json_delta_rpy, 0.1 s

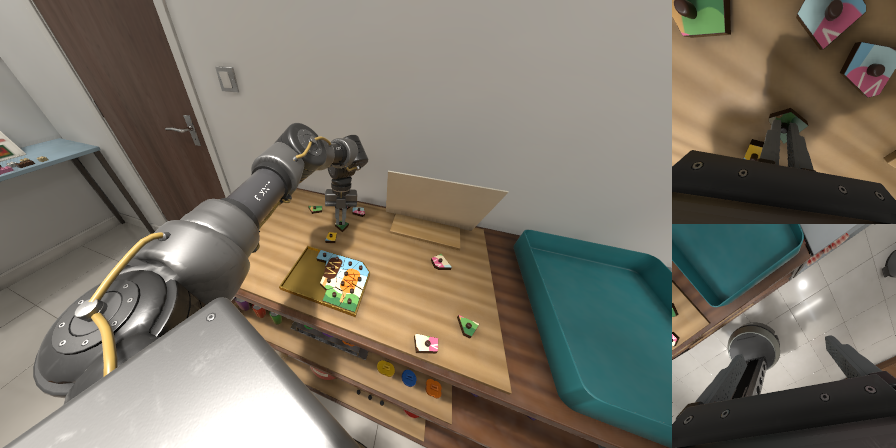R 421 -426 321, 0 0 -100, 0 -100 0, 110. L 626 472 39, -9 -8 -99, 63 -78 0, 10. Base. Head 41 39. Camera 115 56 568, 59 50 -64, 65 -76 0

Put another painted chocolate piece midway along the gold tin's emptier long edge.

{"left": {"position": {"x": 0.2, "y": 0.0, "z": 10.9}, "rotation": {"roll": 0.0, "pitch": 0.0, "yaw": -1.5}, "grip": 0.08}}
